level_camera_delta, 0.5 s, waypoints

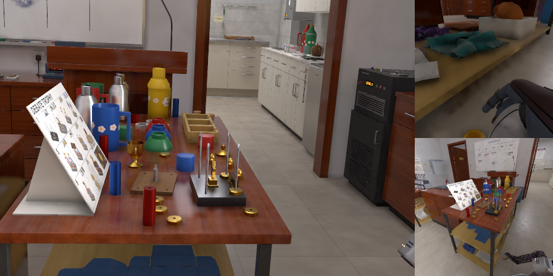R 222 1187 1371, -58 78 -25, -40 0 92, 33, tips 12 8 104, 12 70 105, 6 37 62, -8 34 56, -18 33 50. Base. Camera 1245, 1 23 97, 100 -5 0

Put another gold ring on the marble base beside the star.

R498511500496505511501t500500500i500501500m500500500r500500500l501500499 B500500499
